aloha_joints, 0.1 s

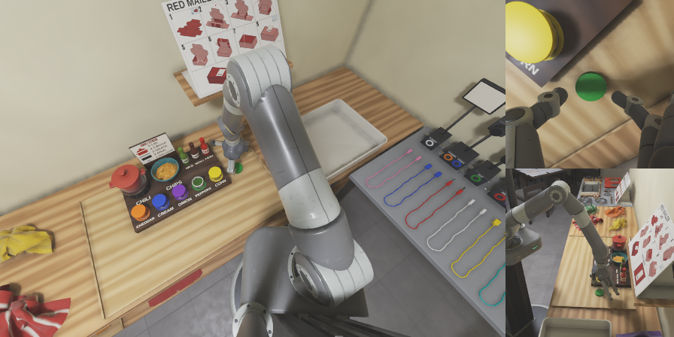R joints -30 50 -2 101 -5 33 28, 537 261 67, 0 0 -100, 98 -19 0, 67, tips 0 -46 176, 30 123 159, 0 44 178, -30 124 157. Torso joints 869. Base. Camera 7 159 921, 51 2 -86, 4 -100 0
[-0.527, 0.878, -0.034, 1.771, -0.084, 0.573, 0.490, 0.44, 0.000, -0.046, 0.176, 0.030, 0.123, 0.159, 0.000, 0.044, 0.178, -0.030, 0.124, 0.157, 0.869, 0.000, 0.000, 0.000]

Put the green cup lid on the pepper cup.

[-0.523, 0.896, -0.035, 1.765, -0.080, 0.554, 0.493, 0.45, 0.000, -0.047, 0.176, 0.030, 0.125, 0.156, 0.000, 0.045, 0.178, -0.030, 0.124, 0.157, 0.869, 0.000, 0.000, 0.000]
